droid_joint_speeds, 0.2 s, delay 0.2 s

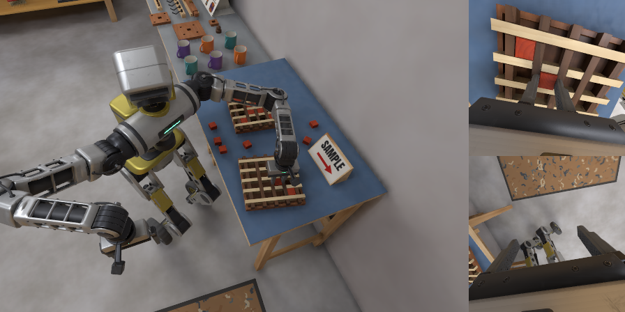R joints 2 116 14 120 -59 90 -117, 314 -345 192, 0 0 -100, -50 -86 0, 110. L joints 77 38 -72 93 -100 101 9, 479 180 50, 0 0 -100, -69 -72 0, 30. Torso joints 343. Base. Camera 649 -352 983, -33 45 -83, 78 63 3

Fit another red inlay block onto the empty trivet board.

[0.00, 0.00, 0.00, 0.00, 0.00, 0.00, 0.00, 0.00, 0.00, 0.00, 0.00, 0.00, 0.00, 0.00, 0.00, 0.55, 0.000, 0.000, 0.000, 0.00]
